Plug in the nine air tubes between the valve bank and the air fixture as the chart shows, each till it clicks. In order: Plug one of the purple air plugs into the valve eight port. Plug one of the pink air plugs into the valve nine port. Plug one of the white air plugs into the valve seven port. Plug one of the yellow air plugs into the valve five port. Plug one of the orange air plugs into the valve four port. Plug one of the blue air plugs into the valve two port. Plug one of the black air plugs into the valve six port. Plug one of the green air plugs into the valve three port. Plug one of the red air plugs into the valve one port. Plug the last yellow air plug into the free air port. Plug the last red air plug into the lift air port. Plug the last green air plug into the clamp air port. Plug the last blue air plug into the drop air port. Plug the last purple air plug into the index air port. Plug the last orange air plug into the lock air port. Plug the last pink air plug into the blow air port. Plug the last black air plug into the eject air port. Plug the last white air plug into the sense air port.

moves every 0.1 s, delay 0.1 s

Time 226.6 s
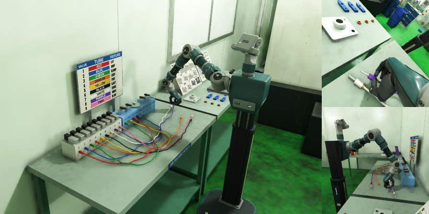C524 R538730773485598511598516490003t518532608i519556609m507544569r490541561l478540555e560612741

R469491447501476499500t500509494i503488493m500500499r500501499e481490482
R468496445500476499500e480496483
R469497446500476500500t500511493i503487491m500501498r500501499l500500499e481499485
R470497446501476500500e482503486
R470496446501477500500t500512492i503486491r500500499l500500499e482506488
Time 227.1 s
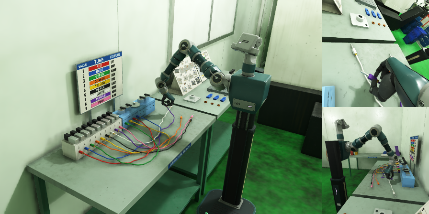C524 R521725747483598504593515533003t518532608i518556609m507544567r490542560l478541554e552605732

R469497446500477500500e481510489
R469497446500476500500t501513491i503485490m500500499r500500498l500500499e481513490
R470497447501476500500e481517490
R471502454501478501500t501514490i503484489m500500498l501501499
R474513467501480501500
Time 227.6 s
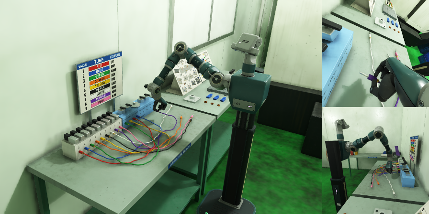C524 R504724719483598498571514569003t517532608i519556609m507545565r490542558l478541553e542610726

R480520481500484500500t501515489i503483488r499501499l500501499
R487521494500490500500
R494514502500495501500t502517489i504482487m500500499
R499506502
hold
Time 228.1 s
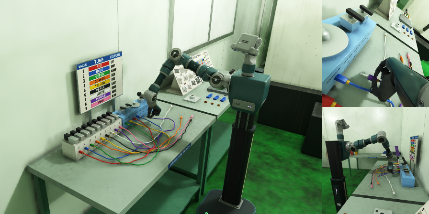C524 R494732710484599494552514585003t517532608i519556609m507545564r490543557l478542552e535619722

hold
hold
hold
R502500501
hold
hold
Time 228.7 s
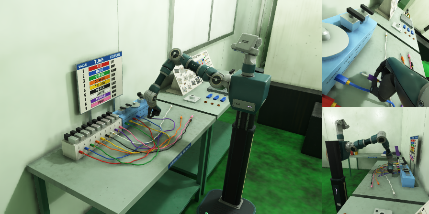C524 R494733711483598494551514585003t517532608i518556609m507544563r489543557l478542552e535619722

R501499500
hold
R500499500
R494499504501502502500
R488498509502503504500
R484498512503504506500
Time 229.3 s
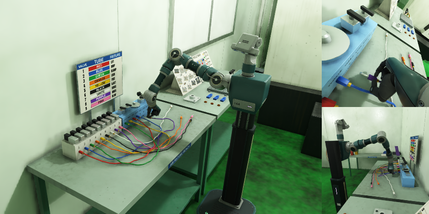C524 R493732712482598495552514584003t517532608i518556609m507544563r489543557l478542552e535619722

R483498513504504506500
R486498510
R491499506
R494499504
R495499503500500501500
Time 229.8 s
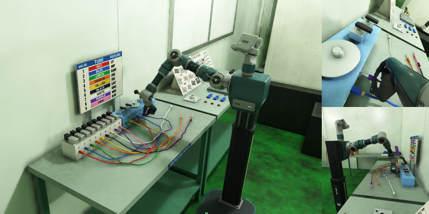C524 R485732718476597500555514582003t517532608i518556609m507544563r489543557l478542552e533621721

hold
hold
hold
R497499502
R493499505t502517487i504482488m500501499r500501499l500500499
R490500506
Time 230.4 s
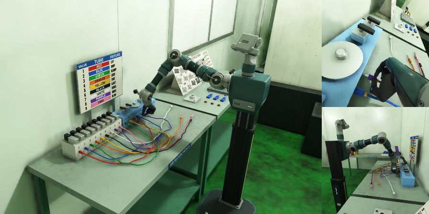C524 R483732719475597500555514582003t517532608i518556609m507544563r489543557l478542552e533621721

R489499507
R489499506
R488499507
R488499507
R491499505t503515489
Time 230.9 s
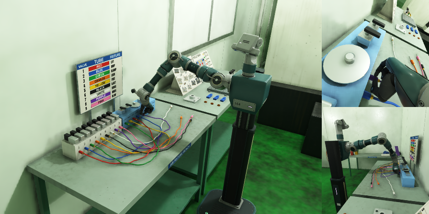C524 R479732721475597500555514582003t516534607i518557610m507545562r490543556l478542551e532623721

R494499504
hold
R498499501
R500500500
R502500499
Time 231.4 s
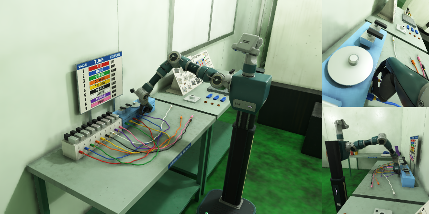C524 R478732722476597500555514582003t516534606i518558611m507545562r490543556l478542551e532624721

R504500498
R504500498t503514490i504480485
hold
hold
Rt501508496i501489493
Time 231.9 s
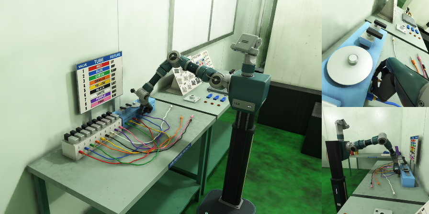C524 R478732722475597500555514582003t516534607i519557610m507545562r490543556l478542551e532623721

R502499499t499500500i499500500
Rt500499500i500501500
R504498498t500498500i501502500
R508493496t500497500i500503500
R513486493500502500500t500495500i499507499m500499503r500499502l500499501
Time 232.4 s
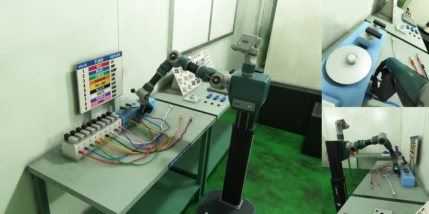C524 R479731721475597500555514582005t516532607i519559610m507545562r490543556l478542551e532623721

R522478489500508498500t500493500i499508498m500498507r500498506l501497503e509489507
R532475486499514497500t501496500m500498507r500499504l501499504
R544482493499519496500t501500500i500502499m500499507r500497504l501499503
R554493503499522495500i500500499m500500505r500498504l500501504
R558501511498523495500r500499505l501499504
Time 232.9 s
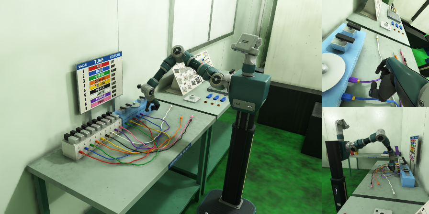C524 R495722717479598504572512569013t517527607i518567608m507543571r490540562l478540555e538615724

R559505514498523495500m500500502l501499504
R559507515499523495500
R559507516499523495500
R559507516499523495500
R557509515499522495500e513495510
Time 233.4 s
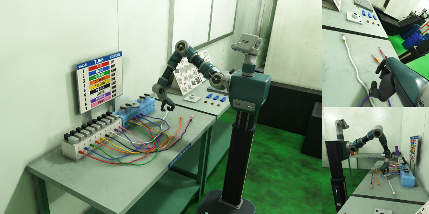C524 R526725724490599509594507533012t517528607i518566608m507543574r490540566l479539559e545606727

R551513513499520496500
R543516511499518496500
R532515508499513497500
R521511505499509498500
R511506502
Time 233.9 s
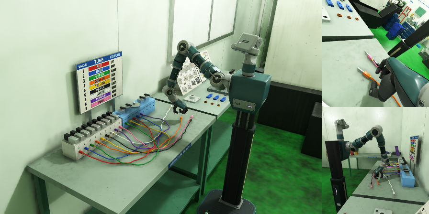C524 R549731729499600509600501503012t517528607i518566608m507543574r490540566l479539559e549606730

R504502500500502499500
hold
hold
hold
hold
R501506502500502500500
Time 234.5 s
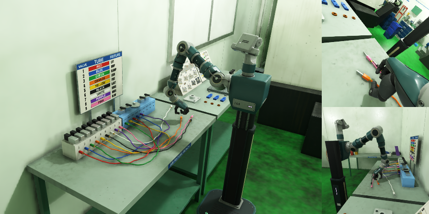C524 R550732730500600509600500500012t517528607i518566608m507543574r490540566l479539559e549607731

R502512505500504500500
R502518506500504500500
R502519505500504500500
R501517502
R501513500
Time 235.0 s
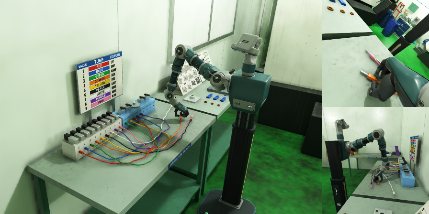C524 R551740732501600508600499493012t517528607i518566608m507543574r490540566l479539559e546612731

R501507499
hold
hold
Rt500502500i500497500
Rt500505500i500495500
hold
